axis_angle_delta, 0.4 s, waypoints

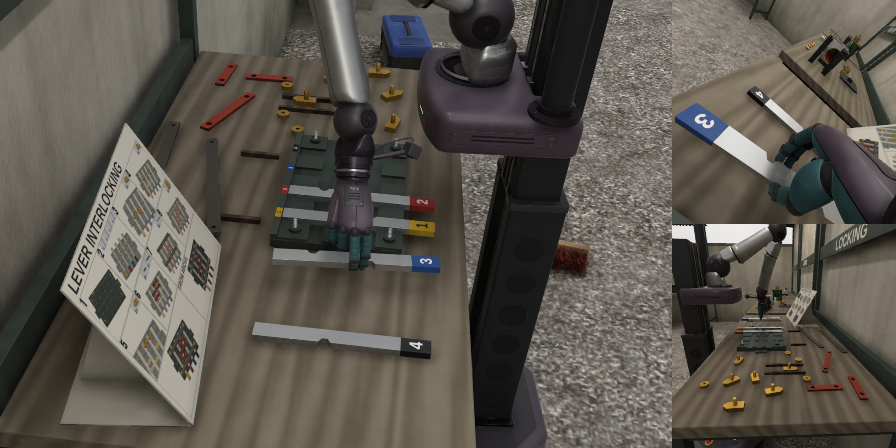R 262 272 67, 0 0 -100, -1 100 0, 24, tips 16 28 124, 23 67 125, 6 67 125, -10 40 59, -21 40 54. Base. Camera 331 1357 951, -2 -80 -60, -100 -1 5

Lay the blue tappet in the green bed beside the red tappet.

position: -0.8 -12.0 3.0; rotation: -0.71 -0.40 0.58 0.6; gripper: 1.0; thumb: 0.1 2.7 -1.0; index: -0.2 -1.4 -0.4; middle: -0.1 -1.3 -0.6; ring: -0.1 0.1 -0.3; little: 0.0 0.2 -0.3
